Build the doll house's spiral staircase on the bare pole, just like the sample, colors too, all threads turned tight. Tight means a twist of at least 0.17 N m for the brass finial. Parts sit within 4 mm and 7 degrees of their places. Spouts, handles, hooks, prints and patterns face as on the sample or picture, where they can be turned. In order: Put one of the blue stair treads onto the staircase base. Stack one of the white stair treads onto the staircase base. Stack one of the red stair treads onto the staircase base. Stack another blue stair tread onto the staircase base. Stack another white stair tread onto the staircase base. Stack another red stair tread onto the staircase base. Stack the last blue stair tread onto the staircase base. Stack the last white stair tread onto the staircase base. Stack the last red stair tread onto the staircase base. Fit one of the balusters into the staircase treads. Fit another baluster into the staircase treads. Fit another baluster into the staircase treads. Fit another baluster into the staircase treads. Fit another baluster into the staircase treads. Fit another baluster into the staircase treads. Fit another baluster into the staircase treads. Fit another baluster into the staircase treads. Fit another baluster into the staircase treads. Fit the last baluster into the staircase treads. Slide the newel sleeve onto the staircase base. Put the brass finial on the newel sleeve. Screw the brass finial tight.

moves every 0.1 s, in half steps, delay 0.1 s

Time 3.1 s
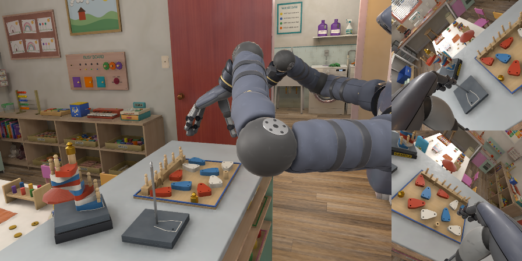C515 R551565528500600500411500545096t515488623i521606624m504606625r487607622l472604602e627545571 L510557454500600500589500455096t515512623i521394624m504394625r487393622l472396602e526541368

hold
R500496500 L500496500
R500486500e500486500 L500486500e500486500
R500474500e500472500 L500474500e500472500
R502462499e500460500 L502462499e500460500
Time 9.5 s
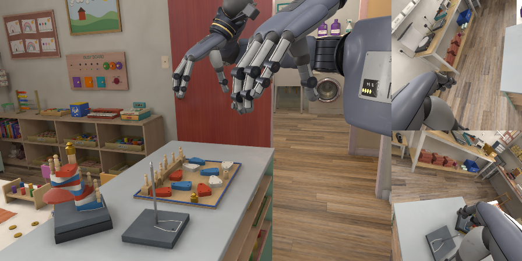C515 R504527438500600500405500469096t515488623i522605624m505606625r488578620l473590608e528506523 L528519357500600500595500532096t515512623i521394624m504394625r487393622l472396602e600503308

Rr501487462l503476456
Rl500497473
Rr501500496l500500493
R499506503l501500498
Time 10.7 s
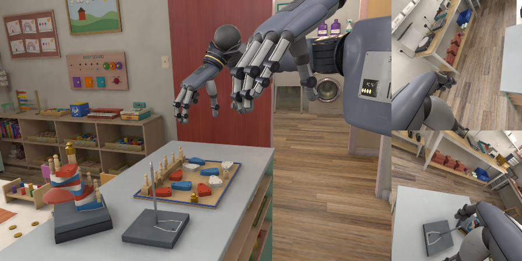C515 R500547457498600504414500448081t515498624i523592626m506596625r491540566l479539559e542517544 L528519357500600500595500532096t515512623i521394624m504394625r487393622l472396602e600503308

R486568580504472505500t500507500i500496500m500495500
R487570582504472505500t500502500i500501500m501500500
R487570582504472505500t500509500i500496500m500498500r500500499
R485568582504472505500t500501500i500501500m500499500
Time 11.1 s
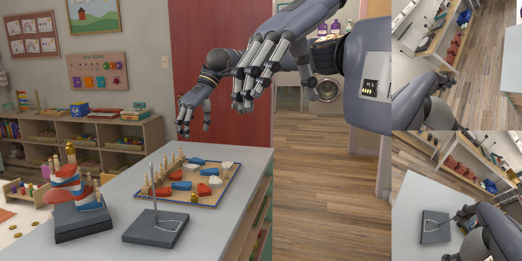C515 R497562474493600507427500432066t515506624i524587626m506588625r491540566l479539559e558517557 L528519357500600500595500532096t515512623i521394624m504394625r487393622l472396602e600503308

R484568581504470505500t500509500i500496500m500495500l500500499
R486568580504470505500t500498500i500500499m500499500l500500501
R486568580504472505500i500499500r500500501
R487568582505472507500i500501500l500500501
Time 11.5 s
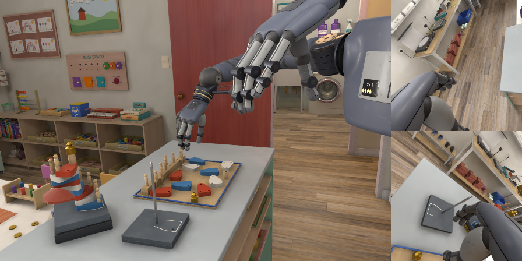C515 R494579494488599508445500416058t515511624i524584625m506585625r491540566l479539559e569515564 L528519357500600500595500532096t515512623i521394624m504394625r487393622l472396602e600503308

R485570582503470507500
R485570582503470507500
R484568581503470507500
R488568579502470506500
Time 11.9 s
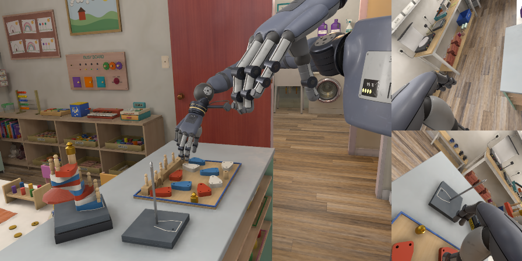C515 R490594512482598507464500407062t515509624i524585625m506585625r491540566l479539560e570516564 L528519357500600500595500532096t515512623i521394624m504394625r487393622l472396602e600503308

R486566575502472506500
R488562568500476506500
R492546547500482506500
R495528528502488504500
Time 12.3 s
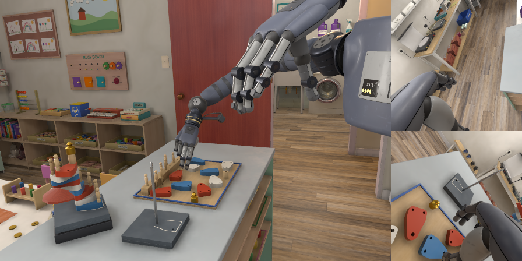C515 R488606526478597504480499402062t515509624i524585625m506585625r491540566l479539560e567520562 L528519357500600500595500532096t515512623i521394624m504394625r487393622l472396602e600503308

R497510512
R501502502
hold
hold
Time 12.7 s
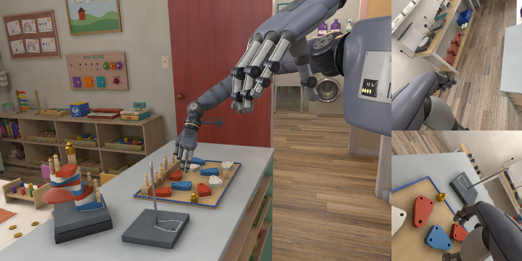C515 R487610529476597503485500401062t515508624i524585625m506585625r491540566l479539560e565522561 L528519357500600500595500532096t515512623i521394624m504394625r487393622l472396602e600503308

R495516493500498500500e483504492
R493534488e477514486
R492546491
R498554496
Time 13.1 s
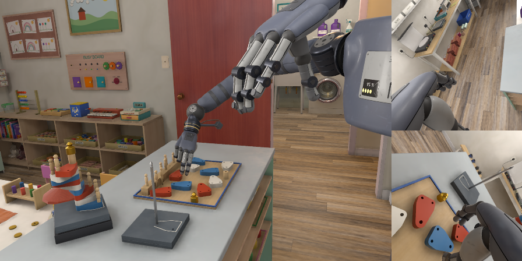C515 R486613528476597503486500401062t515508624i524585625m506585625r491540566l479539560e563523560 L528519357500600500595500532096t515512623i521394624m504394625r487393622l472396602e600503308

R500546500
R503538501
R502532499
R499528498t500505500i500496500m500496500
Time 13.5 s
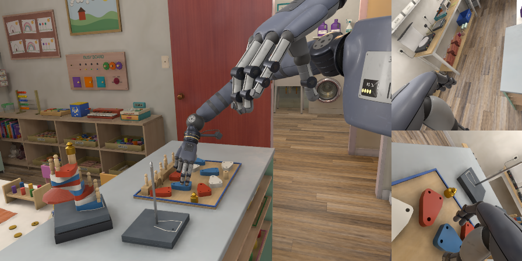C515 R486623528476597503486500401062t515508624i524585625m506585625r491540566l479539560e560529557 L528519357500600500595500532096t515512623i521394624m504394625r487393622l472396602e600503308

R500524500t500513500i500488500m500488500
R500518500i500488500m500488500
Rt500511500i500488500m500488500
R501504502t501507499i499498499m500497499r500500499l500500499
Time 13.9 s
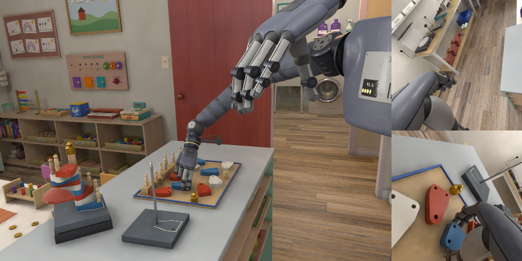C515 R486629527476597503486500401047t515515625i524577626m506577626r491540566l479539560e558532555 L528519357500600500595500532096t515512623i521394624m504394625r487393622l472396602e600503308

Rt502525495i499491498m500491497r500500497l500500497
Rt504541487i498484496m500483494l501500497
R501500502t505543485i498480495m499480493r500500497
R500490500t505544484i498477494m499477492r500500497l501501497
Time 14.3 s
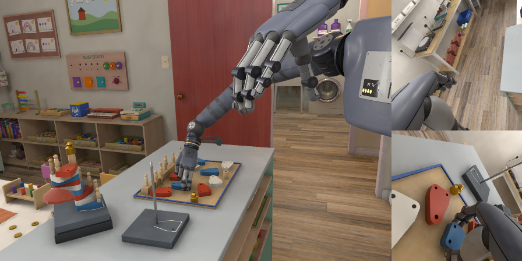C515 R486629528476597503486500401044t515517624i524576625m506577625r491540564l479539558e558532555 L528519357500600500595500532096t515512623i521394624m504394625r487393622l472396602e600503308

R500476496
R499450481r499500497l500500498
R497430462500502500500r499500497l500500498
R493420442500504500500
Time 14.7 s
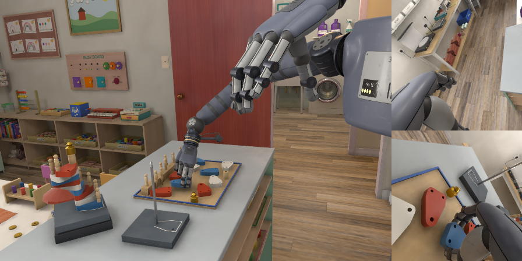C515 R486624526476597503486500401044t515518624i524576625m506577625r490540561l479540555e560529557 L527519357500600500595500532096t515512623i521394624m504394625r487393622l472396602e600503308

R490420430500504500500r500501497l500501498
R489422422500506500500
R489424418500506500500
R491426417500506500500r500501499l500501498
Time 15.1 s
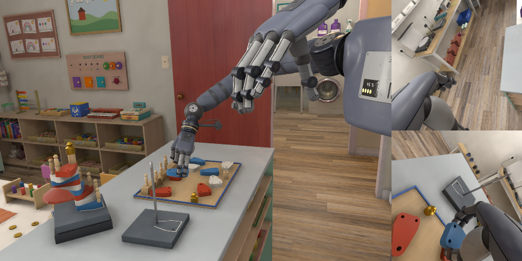C515 R484607512476597504483500401044t515518624i524576625m506577625r490541558l478541552e561522559 L528519357500600500595500532096t515512623i521394624m504394625r487393622l472396602e600503308

R492426419500506500500
R489426418497506499500
R489426418497506499500r500501499
R489428418500506500500
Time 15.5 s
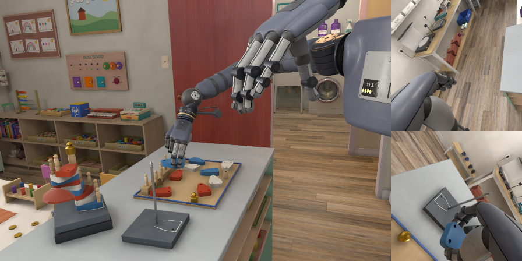C515 R481589492476597505478500402044t515518624i524576625m506577625r490541557l478542551e557520557 L528519357500600500595500532096t515512623i521394624m504394625r487393622l472396602e600503308

R490430415500506500500
R488438410500506500500e452492464
R488448405500506500500e447490457
R488468405500508500500
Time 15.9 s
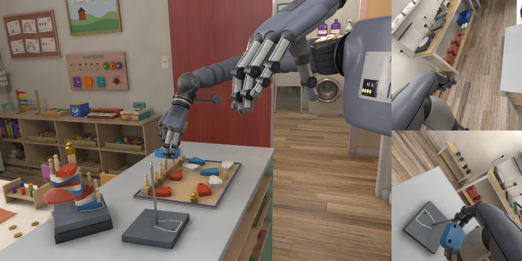C515 R479576476476597506475500403044t515518624i524576625m506577625r490542556l478542551e550519552 L528519357500600500595500532096t515512623i521394624m504394625r487393622l472396602e600502308

R489486413
R492494436498504501500
R496498460498504501500
R499500483
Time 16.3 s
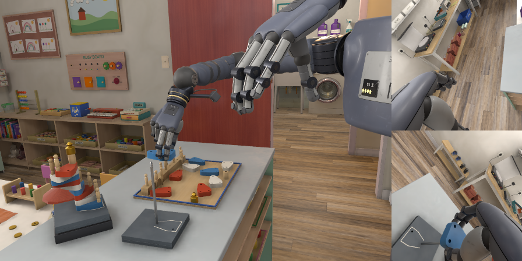C515 R477572458477597507471500404044t515518624i524576625m506577625r490542556l478542551e540519542 L527519356500600500595500532096t515512623i521394624m504394625r487393622l472396602e600503308

hold
hold
hold
R502506499
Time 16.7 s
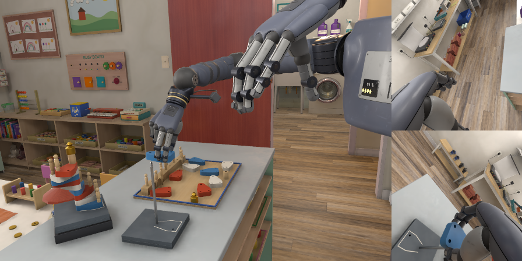C515 R477572456477597507470500405044t515518624i524576625m506577625r490542556l478542551e539519541 L528519357500600500595500532096t515512623i521394624m504394625r487393622l472396602e600503308

R502512499
R502518499
R500518500
R500518500
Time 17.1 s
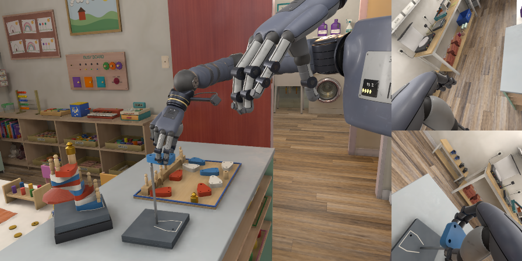C515 R477574456477597507470500405044t515518624i524576625m506577625r490542556l478542551e539520541 L528519357500600500595500532096t515512623i521394624m504394625r487393622l472396602e600503308

R503520501
R502520499
R502518499
R502512499
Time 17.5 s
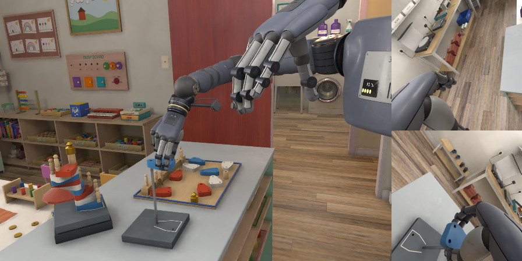C515 R477579456477597507470500405044t515518624i524576625m506577625r490542556l478542551e539522540 L527519357500600500595500532096t515512623i521394624m504394625r487393622l472396602e600503308

hold
hold
hold
R502510499
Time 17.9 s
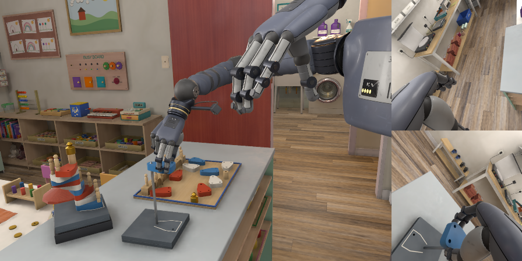C515 R477580456477597507470500405044t515518624i524576625m506577625r490542556l478542551e539522540 L527519357500600500595500532096t515512623i521394624m504394625r487393622l472396602e600503308

R502528499
R502554499
R502574499e495520489
R500586500
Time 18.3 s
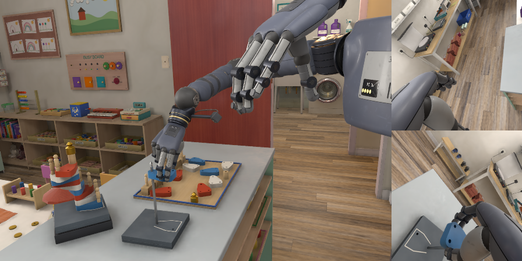C515 R477588456477597507470500405044t515518624i524576625m506577625r490542556l478542551e539525540 L527519357500600500595500532096t515512623i521394624m504394625r487393622l472396602e600503308

R500590500
R502592499
R500590500
R500588500
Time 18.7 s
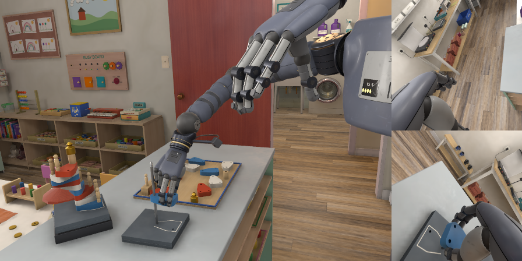C515 R477607456477597507470500405044t515518624i524576625m506577625r490542556l478542551e538531536 L528519357500600500595500532096t515512623i521394624m504394625r487393622l472396602e600502308

R500582500501498502500
R500560500
R500538500t504534490i498482497m500483495r500501500e497512488
R500520500t501512498i499494499m500494499
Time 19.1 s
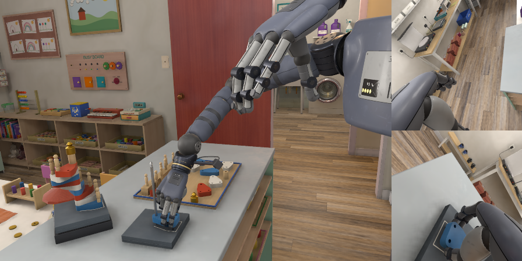C515 R477624456476597507471500404044t515518625i524576625m506577625r490542556l478542551e537539531 L528519357500600500595500532096t515512623i521394624m504394625r487393622l472396602e600503308

R500510500t500499500i500501500m500501500r500499500
Rt499498500i500502500m500502500r500499500
Rt500497500i500503500m500503500
Rt500497500i500504500m500504500
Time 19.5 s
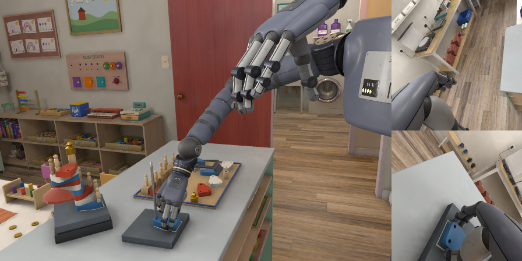C515 R477625456476597507471500404049t515514625i524578625m506579626r490542556l478542551e537540530 L528519357500600500595500532096t515512623i521394624m504394625r487393622l472396602e600503308

Rt500490500i500510500m500509500r500500503l500499503
Rt500493500i500506500m500506500r500499503
Rt500496500m500502500r500499507l501498506
Rl500499503
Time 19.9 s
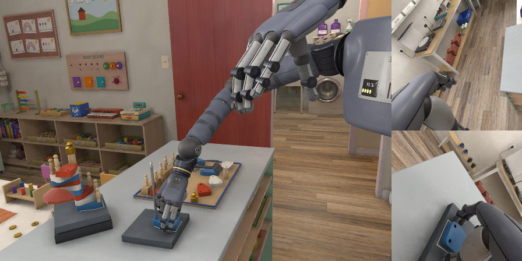C515 R477625456476597507471500404064t515507625i524586625m506586626r491541560l478540554e537540530 L528519357500600500595500532096t515512623i521394624m504394625r487393622l472396602e600503308

Rt500501500e508514503
Rr500500502l500500502e518530506
Rr500500502e521538504
Re522538501
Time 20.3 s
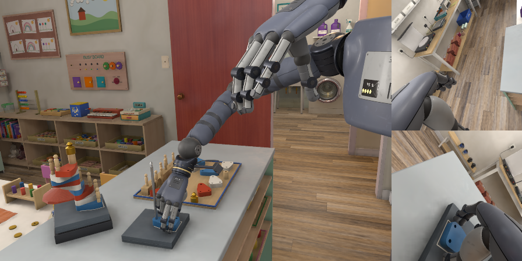C515 R477625456476597507470500404063t515508625i524586625m506585626r491541564l478540557e539543531 L528519357500600500595500532096t515512623i521394624m504394625r487393622l472396602e600503308

Rr500500502l500500502e523540499
Re523540499
Re524542496
Rl501499501e525542492
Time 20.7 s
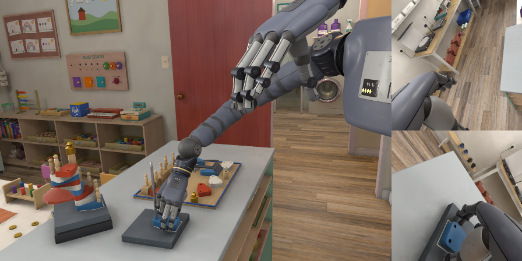C515 R477625456476597507471500404063t515508625i524586625m506585626r490541566l478540559e544551531 L528519357500600500595500532096t515512623i521394624m504394625r487393622l472396602e600503308

Re526542489
Re525542487
Re525542483
Re526542480
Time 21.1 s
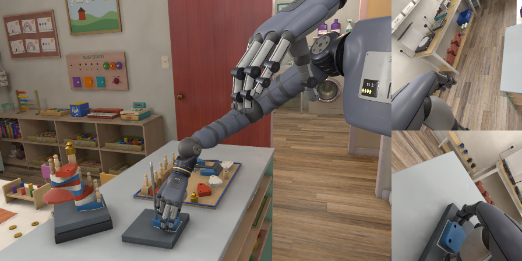C515 R477625456476597507471500404063t515508625i524586625m506585626r491540566l479539560e549560529 L528519357500600500595500532096t515512623i521394624m504394625r487393622l472396602e600503308

Re527542476
Re521534478
hold
hold
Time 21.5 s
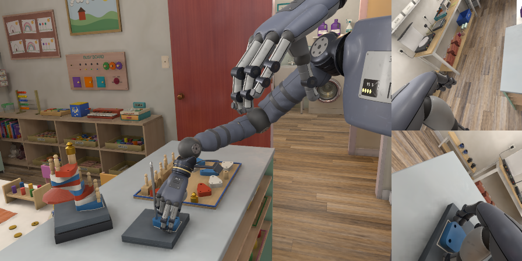C515 R477625456476597507471500404063t515508625i524586625m506585626r491540566l479539560e555569525 L528519357500600500595500532096t515512623i521394624m504394625r487393622l472396602e600502308

hold
R500488500
R502476504500502500500
R507460512500506500500
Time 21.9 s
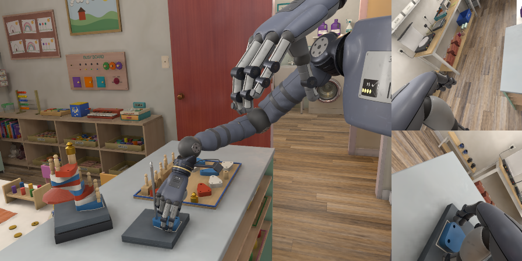C515 R477623456476597507470500404063t515508625i524586625m506585626r491540566l479539560e555569524 L528519357500600500595500532096t515512623i521394624m504394625r487393622l472396602e600503308

R515452526500512500500t500503500i499497500m500498500
R524460546500522500500t500507500i499496500m500496499r500500499l500500499
R534476564500528500500t500502500i500498500m500498500r499500500
R540490574499532498500t500508499i500496500m500495499r500500499
